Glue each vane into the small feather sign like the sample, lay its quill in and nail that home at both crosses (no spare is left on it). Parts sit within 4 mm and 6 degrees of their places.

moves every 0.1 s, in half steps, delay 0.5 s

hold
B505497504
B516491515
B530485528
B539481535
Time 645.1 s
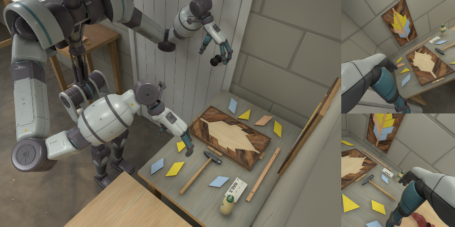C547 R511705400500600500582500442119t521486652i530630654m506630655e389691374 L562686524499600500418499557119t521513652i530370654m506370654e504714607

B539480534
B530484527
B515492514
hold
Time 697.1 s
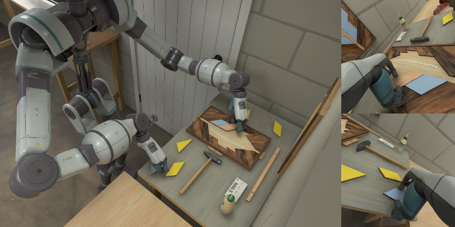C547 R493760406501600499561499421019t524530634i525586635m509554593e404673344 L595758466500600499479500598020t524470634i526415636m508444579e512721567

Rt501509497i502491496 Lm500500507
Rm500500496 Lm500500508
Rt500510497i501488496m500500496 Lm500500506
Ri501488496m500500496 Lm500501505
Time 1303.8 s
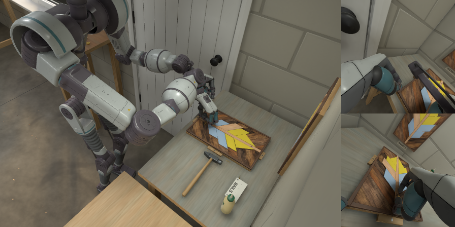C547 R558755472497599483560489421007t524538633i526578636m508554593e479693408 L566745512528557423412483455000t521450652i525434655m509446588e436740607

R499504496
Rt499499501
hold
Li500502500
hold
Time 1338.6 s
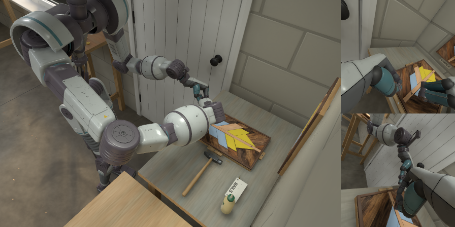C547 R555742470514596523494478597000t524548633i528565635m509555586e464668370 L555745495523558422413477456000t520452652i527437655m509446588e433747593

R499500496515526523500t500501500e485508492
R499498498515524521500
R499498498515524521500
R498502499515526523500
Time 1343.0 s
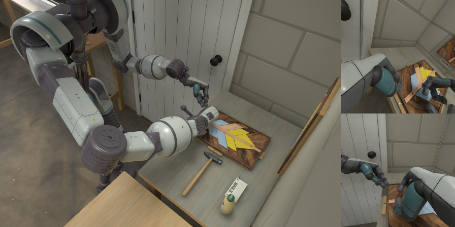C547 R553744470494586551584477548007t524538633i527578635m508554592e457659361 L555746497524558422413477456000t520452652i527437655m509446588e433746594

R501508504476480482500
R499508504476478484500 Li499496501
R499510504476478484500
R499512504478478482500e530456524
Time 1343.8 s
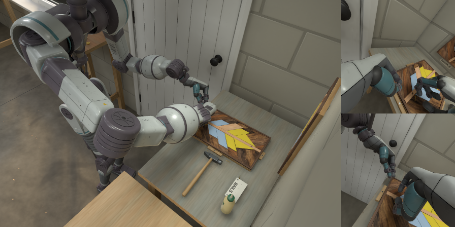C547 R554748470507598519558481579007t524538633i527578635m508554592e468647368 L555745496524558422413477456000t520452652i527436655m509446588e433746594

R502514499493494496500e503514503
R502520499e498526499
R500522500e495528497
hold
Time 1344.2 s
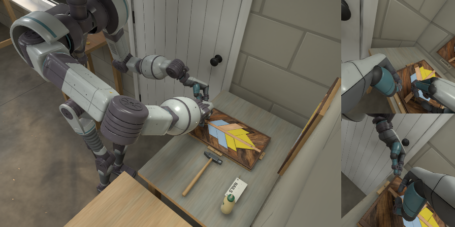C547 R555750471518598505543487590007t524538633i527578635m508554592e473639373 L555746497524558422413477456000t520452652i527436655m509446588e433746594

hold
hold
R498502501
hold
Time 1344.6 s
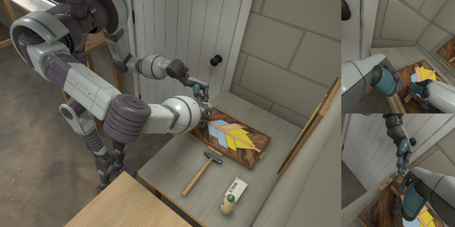C547 R555754471520598501539491592007t524538633i527578635m508554592e473643373 L555746496523559422413477456000t520452652i527437655m509446588e433746594

Rt500503500i500499500
R503500497t500506500i500495500
R505500494t500506500
R505500494t500499500i499500500
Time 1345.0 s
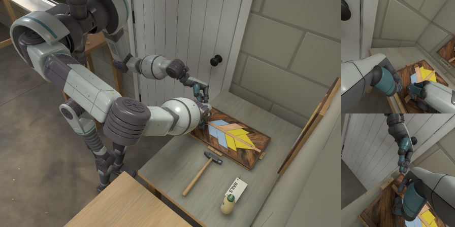C547 R555755471521598501539491592007t524538633i527578635m508554592e473644373 L555746497524558422413477456000t520452652i527437655m509446588e433746594

R503502495t500500499i500500499m500500499
R503504497t500499500i500499500m500500501
R501504498t500499500i500499500
R500504500t500501500i500499500m500500499
R500506500i500499500m500500497 Lt501498499
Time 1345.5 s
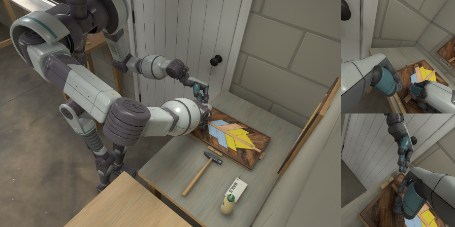C547 R556755470521598501539491592000t524544633i527574635m508554592e472644373 L555745497524558422413477456000t520452652i527437655m509446588e433746594

R500506500m500500496
R500506500
R499506498
R499508498m500500499
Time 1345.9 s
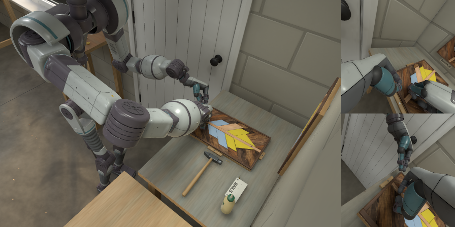C547 R556755469521598501539491592001t524542633i527574635m508554593e472645372 L555746496524558422413477456000t520452652i527437655m509446588e433746594

hold
hold
Rt500501499i500499500
Rt500502499i500498500m500500497
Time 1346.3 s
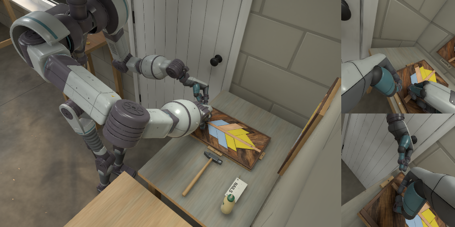C547 R556756470521598501539490592000t524543633i527573635m508554589e472646373 L555745497524558422413477456000t520452652i527437655m509446588e433746594

Rm501500496 Li500496501
R499506498i500498500
Rt500501500m500500496
Rt500501500
Rt500501500i500499500m500501497
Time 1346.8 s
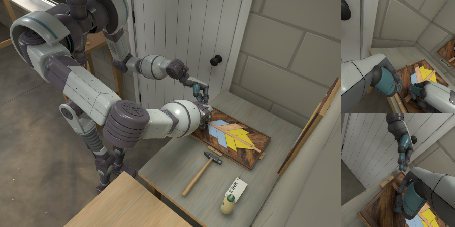C547 R556756470521598502539490592000t524544632i527572634m508554588e472646372 L555746497523559422413477456000t520452652i527437655m509446588e433746594

Rt500501500i500498500
Li500497500
Rt500501500
Rt500502500
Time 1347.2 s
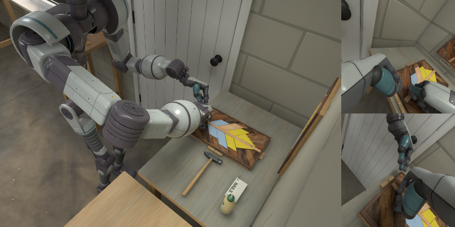C547 R556756470521598502539490592000t524546632i527571634m509554582e472646372 L555746497524558422413477456000t520452652i527436655m509446588e433746594

Ri500499501 Li499497500
hold
Rt500501500
Rt500501500i500499500
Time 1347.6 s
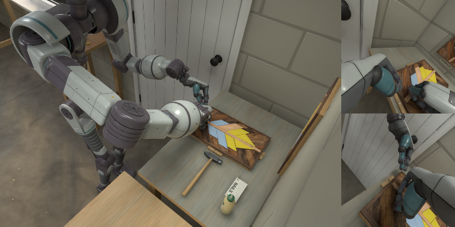C547 R556757469521598501539490592000t524547632i528569633m509555581e472647372 L555745496524558422413477456000t520452652i527436655m509446588e433746594

Ri500499500
Rt500501500i500499500
Ri500499500
Rt500502499
Ri500499500
hold
R500502500500502500500t500500501i500500501 L501500502
R499502496500506500500m500499502e502492501 L507500510
R498502494500512500500m500499503e499492498 L512500519
R498504494500518500500t500502499i500498500 L514502525
R498502494500520500500m500501500 L514500525t500499500
R498502494500520500500m500501498 L514500525i500496501
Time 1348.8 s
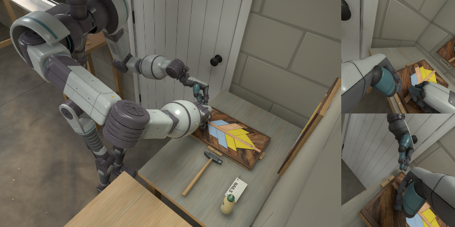C547 R556757469521598501540490591000t524549632i528567634m509555581e472646373 L555745497524558422413477456000t520452652i526437655m509446588e433746594

R500502494499520498500t500501500i500499500m500500499 L516500525
R501502496499522498500m500499501 L516500525e509490522
R499502496499524498500m500499502 L514500525e507488523
R498502499500530500500m500500502 L513500523i500497500e506490519
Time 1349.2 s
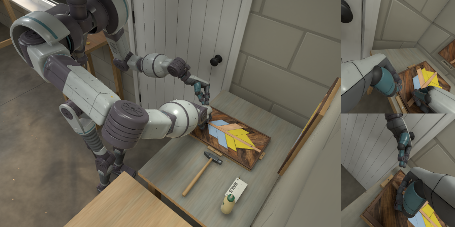C547 R556757468521598499550490586000t524549633i528566634m509555583e470649370 L557746501523558422413477456000t520452652i526437655m509446588e434744598

R499502498500534500500t500503499i500498500 L513500521t501498499e505492515
R499502498499536498500m500501499 L506502515e503496510
R499502498499536498500m500501498 L504500505t501498500e501498504
R499502498499530498500t501503499m500500497
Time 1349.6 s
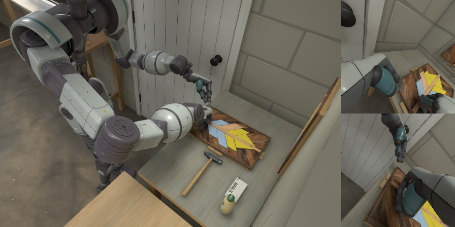C547 R555757467520598496563490577000t524549633i528566634m509554583e463662367 L560745507523558422413477456000t520452652i527436655m509446588e435742602

R499502498498522499500m500500498
R498502501498520499500
R498502501499524498500e497526511
R498502501499530498500
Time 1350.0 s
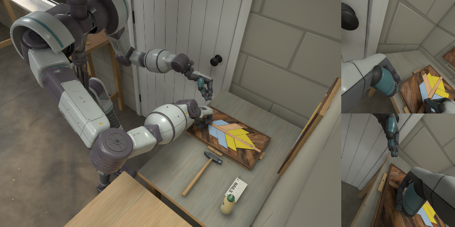C547 R555757466519598491580490559000t524549633i528566634m509555583e457676367 L562745510523558422413477456000t520452652i527437655m509446588e436741605

R498502501500534500500
R498502499500534500500
R499502498498534501500
R500502500498528499500
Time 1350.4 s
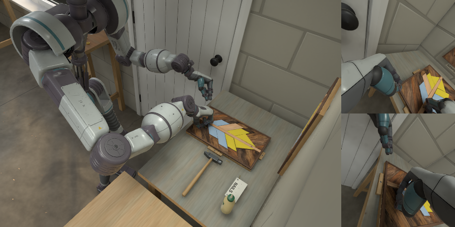C547 R555757466517598488589490544000t524550633i528566635m509555581e456682369 L562745510523558422413477456000t520452652i527437655m509446588e436741605

R500502500498522499500
R498502501500522500500e510512518
R498502501500524500500
R498502501498528501500
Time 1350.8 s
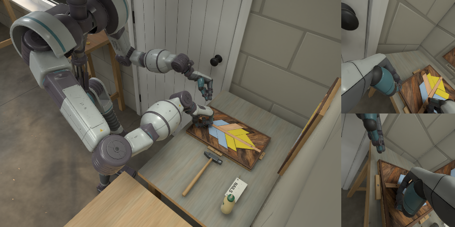C547 R554757465514598484597490521000t524550633i528566635m509555581e456689373 L562745510524558422413477456000t520452652i527437655m509446588e436741605

R498502501498532501500i500498499
R500502500498536501500
R499502498498534501500e517522535
R499502498498528501500
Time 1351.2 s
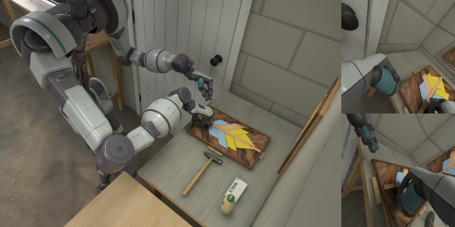C547 R554757465511598482599489504000t524550633i528566635m509555581e457692377 L562745510524558422413477456000t520452652i527437655m509446588e436741605

R500502500498522499500
R500502500499522498500
R500502500500524500500e514510525
R500502500498528501500
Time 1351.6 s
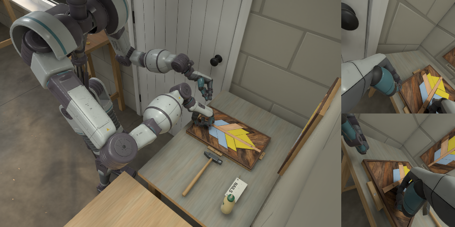C547 R553757465506598480597489480000t524550633i528566634m509555581e460698384 L562745510524558422413477456000t520452652i527437655m509446588e436741605

R501502502498532501500
R501502502498536501500
R501502502498534501500
R501502502498528501500
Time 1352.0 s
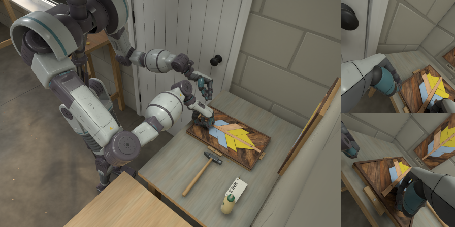C547 R553757465504598480592489463000t524550633i528566634m509555581e461701389 L562745510524558422413477456000t520452652i527437655m509446588e436741605

R501502502500520500500e511506524
R500502500500510500500
hold
hold
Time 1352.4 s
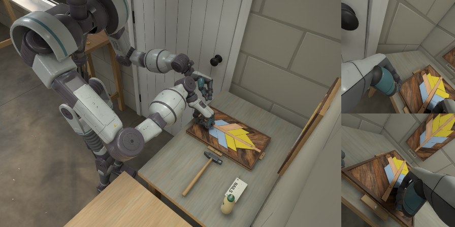C547 R553757465498598479580489442000t524550633i528566634m509555581e464705398 L562745510524559422413477456000t520452652i527437655m509446588e436741605

R500500500t500502499i500499500
Rt500497500i499504501m500499505
R502500499t500492501i499509501m500500507
Rt500491501i499510501m499500508
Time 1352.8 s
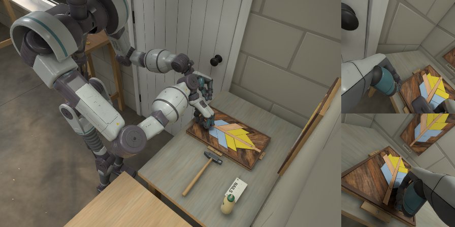C547 R553757465497598479575489434000t524550633i528566634m509555581e466706401 L562745510524558422413477456000t520452652i527437655m509446588e436741605

Ri499508500m499500507
Rt500495500i499503500
R500500500t500496500
R500492500
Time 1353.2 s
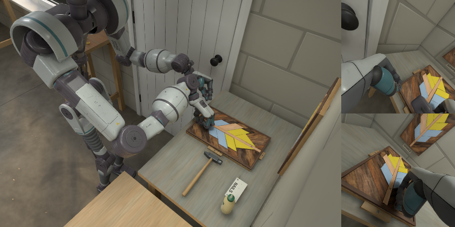C547 R553757465497598479575489434000t524547633i527570635m509554586e466706401 L562745510524558422413477456000t520452652i527437655m509446588e436741605

R500484500i500499500
R500478500t500501500
R500474500
R500470500
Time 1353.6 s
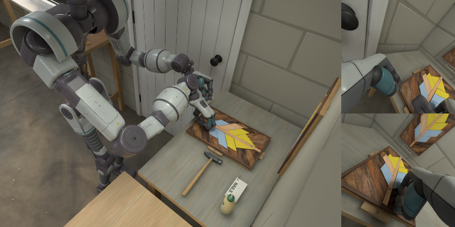C547 R553757465496598479575489434005t524540633i526577635m508554592e466706401 L562745510524558422413477456000t520452652i527437655m509446588e436741605

R500472500t500501500
R500482500
hold
hold
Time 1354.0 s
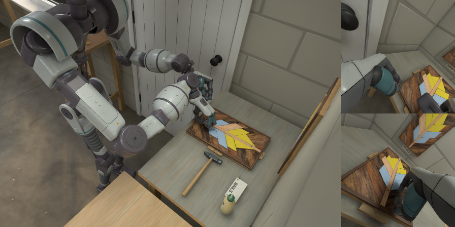C547 R553752465497598479575489434006t524539633i526576635m508554592e466704400 L562745510524558422413477456000t520452652i527437655m509446588e436741605

hold
R500500500500492500500t500498500i500502500
R498500501500480500500e495484475
R498500499500470500500
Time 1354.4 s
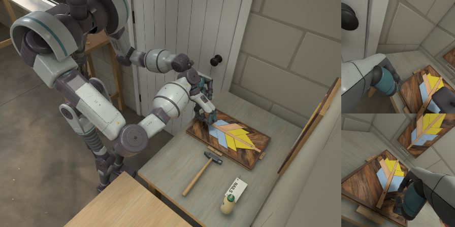C547 R553748465496598479575489435005t524540633i526576635m508554592e467703400 L562745510524558422413477456000t520452652i527437655m509446588e436741605

R498500499500466500500
R498502499501464502500
R498498501500464500500
R498498499502464499500e481476456
R498500499502464499500
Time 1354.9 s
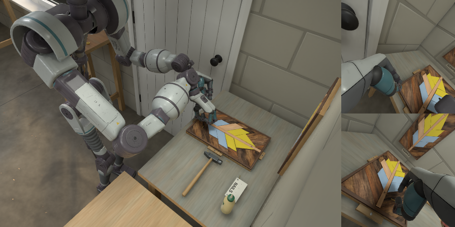C547 R553748465499598478581488442007t524538633i526578635m508554592e466701395 L562745510524558422413477456000t520452652i527437655m509446588e436741605

R498500499502462501500
R498502499502462501500
R499500496502464499500
R498502499502464499500e480474462
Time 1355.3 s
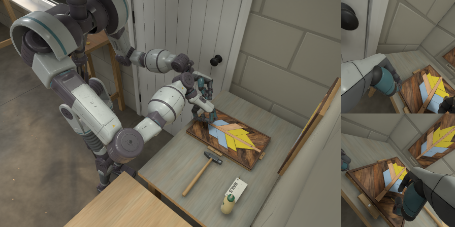C547 R553748465504597478593488465008t524538633i526578635m508554592e463697387 L562745510524558422413477456000t520452652i527437655m509446588e436741605

R498502499502464499500
R499500498502464501500
R498502499502464501500
R499500496500464500500
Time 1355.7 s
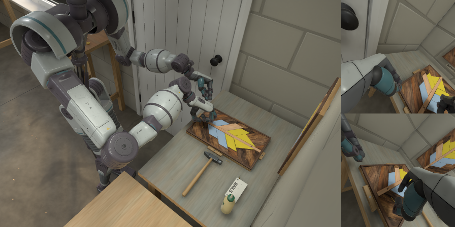C547 R552748465509598480599489492008t524538633i526578635m508554592e458692378 L562745510523558422413477456000t520452652i527437655m509446588e436741605

R499502498500462500500e489464470
R499502498502462501500
R499502498502464501500
R499502496502464501500
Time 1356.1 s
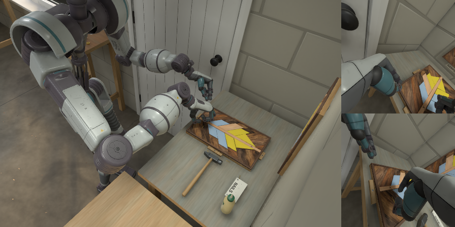C547 R552748465514598483598489519008t524538633i526578635m508554592e455687371 L562745510524558422413477456000t520452652i527437655m509446588e436741605

R499502496501464502500
R499502498501464502500
R499504498502462501500e515440487
R501502496502462501500
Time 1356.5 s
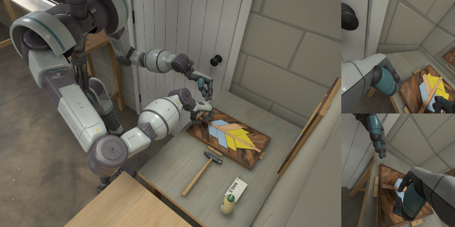C547 R552749465518598487589490545008t524538633i526578635m508554592e453679366 L562745510524558422413477456000t520452652i527437655m509446588e436741605

R501502496501464502500
R499504498501464502500
R499502498501464502500
R503502497501466502500e531444512
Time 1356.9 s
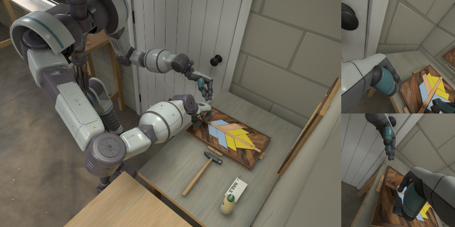C547 R552749465520598492573490567008t524538633i526578635m508554592e454669362 L562745510524558422413477456000t520452652i527437655m509446588e436741605

R503502497501466502500e513490509
R499506498501466502500
R499502498501464502500
R499504498501462502500
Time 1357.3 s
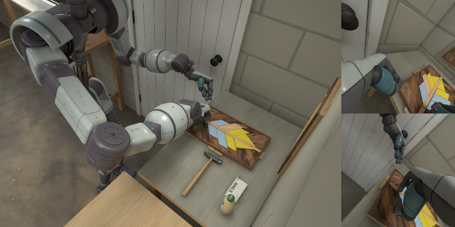C547 R552750464522598498552490585008t524538633i526578635m508554592e460654363 L562745510524558422413477456000t520452652i527437655m509446588e436741605

R500504500500462500500e502544512
R500504500500464500500
R502504499500464500500
R502504499500464500500 Li500497500
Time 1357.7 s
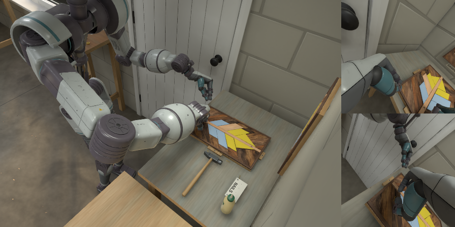C547 R552750464521598503529491595008t524538633i526578635m508554592e461657364 L562745510524558422413477456000t520452652i527437655m509446588e436741605

R499504498501464502500e521516527
R499504498501464502500
R502506499498464501500
R500510500498464501500
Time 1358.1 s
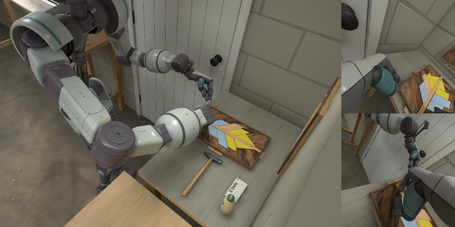C547 R551751464519598509502490600008t524538633i526578635m508554592e462666367 L562745510524558422413477456000t520452652i527437655m509446588e436741605

R502504499498464501500
R502504499498464501500e536498535
R500506500498464501500
R500506500498464501500
